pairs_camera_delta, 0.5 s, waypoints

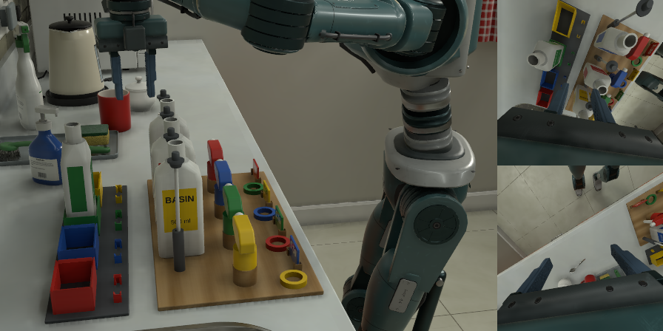R 6 -365 1535, 0 92 38, -14 38 -92, 110. L -191 -126 1117, 0 93 38, 95 -12 29, 42. Base. Camera 569, 0 -92 -38

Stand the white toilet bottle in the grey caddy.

R: position x=+0 y=+0 z=+0 | L: position x=+58 y=+14 z=+14 rotation rx=-0.2 ry=-21.8 rz=-8.9
